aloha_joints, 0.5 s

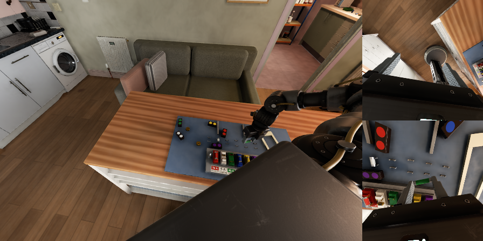R joints 69 87 -106 108 -54 -12 -56, 288 -567 86, 0 0 -100, -28 -96 0, 46. L joints -20 147 26 92 -79 51 122, 463 432 568, 0 0 -100, 0 -100 0, 110. Torso joints 868. Base. Head -29 50. Camera 118 -37 740, 57 -31 -76, -48 -88 0
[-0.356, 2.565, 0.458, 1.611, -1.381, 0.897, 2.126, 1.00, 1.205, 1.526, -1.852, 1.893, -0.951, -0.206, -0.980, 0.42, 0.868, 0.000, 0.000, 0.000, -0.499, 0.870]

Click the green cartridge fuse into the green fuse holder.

[-0.357, 2.566, 0.459, 1.610, -1.381, 0.898, 2.126, 1.00, 1.197, 1.517, -1.830, 2.048, -0.997, -0.295, -1.211, 0.33, 0.868, 0.000, 0.000, 0.000, -0.499, 0.870]
